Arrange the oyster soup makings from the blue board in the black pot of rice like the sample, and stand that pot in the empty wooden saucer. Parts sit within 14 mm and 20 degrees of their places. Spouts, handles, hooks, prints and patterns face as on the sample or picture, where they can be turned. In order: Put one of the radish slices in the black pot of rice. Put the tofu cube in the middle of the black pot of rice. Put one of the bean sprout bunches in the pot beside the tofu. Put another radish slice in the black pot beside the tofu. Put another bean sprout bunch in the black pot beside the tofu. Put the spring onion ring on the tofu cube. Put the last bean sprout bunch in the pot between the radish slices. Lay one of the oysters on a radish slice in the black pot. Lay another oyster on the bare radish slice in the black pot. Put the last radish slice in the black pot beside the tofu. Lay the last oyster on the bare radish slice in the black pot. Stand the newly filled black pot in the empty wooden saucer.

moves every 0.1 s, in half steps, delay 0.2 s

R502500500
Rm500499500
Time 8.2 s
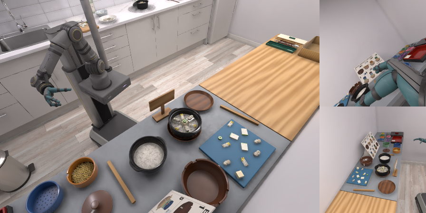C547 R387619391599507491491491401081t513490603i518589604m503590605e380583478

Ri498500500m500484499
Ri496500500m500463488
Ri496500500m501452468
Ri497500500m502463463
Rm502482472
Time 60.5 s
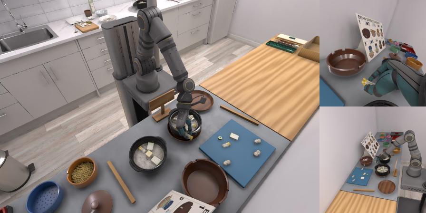C547 R525650351536587465429501429005t513525604i513550605m505537559e490557433

R431502462500548500500
R431502462500548500500
R429502465500546502500
R429500465500546502500
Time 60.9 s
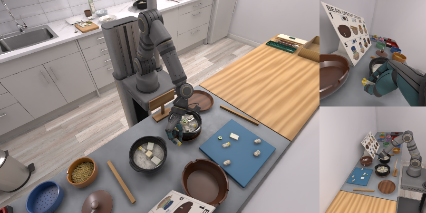C547 R514650346526586457414500449005t513525604i513550605m505537559e491558429

R429500465500548500500
R431502462500548500500
R431502462500548500500
R431506462500546500500
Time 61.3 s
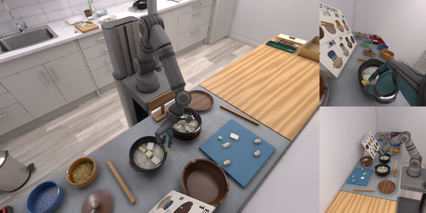C547 R500651339511587451402500479005t513525604i513550605m505537559e492560423

R426518461500544500500
R426534461500542502500
R442552469500530502500t500504499i501497499
R463562480500518500500
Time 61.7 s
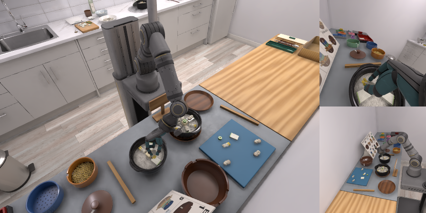C547 R487653332497587450400500507005t513525604i513550605m505537559e493565416

R483558492
R494544497
R500526500
R500510500
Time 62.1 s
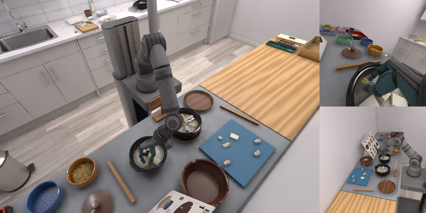C547 R480663329491587451402500518005t512525604i514550605m505537559e494572407

R500502500
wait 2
R500500500t500502500i500498500
Rt500499500i500499500
R500498500i500501500
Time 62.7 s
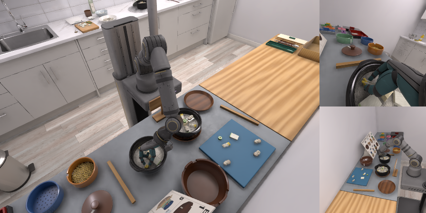C547 R480665329491587451402500518005t512525604i514550605m505537559e494573406

R500492500t500498500i500502500
R500474500t500498500i500503500
R504452501t500497500i500503500
R524432513500496500500i499505500m500500501
